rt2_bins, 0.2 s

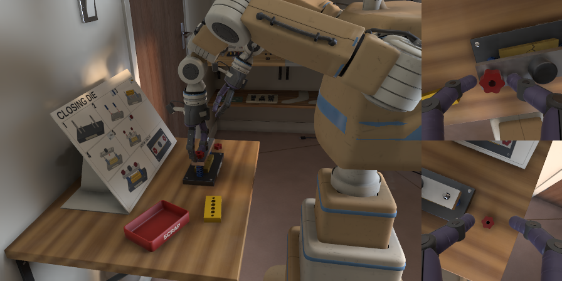R 417 -160 915, 47 18 -87, 35 -94 0, 40, tips 0 -28 146, 0 28 146. L 430 52 869, 0 0 -100, -15 -99 0, 35, tips 0 26 146, 0 -26 147. Base. Camera 211 862 1301, 20 -88 -43, -98 -20 -4

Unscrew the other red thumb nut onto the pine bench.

0 128 128 128 128 128 128 174 128 128 128 128 128 128 128 128 129 129 129 42 184 128 128 128 128 128 128 128 128 128
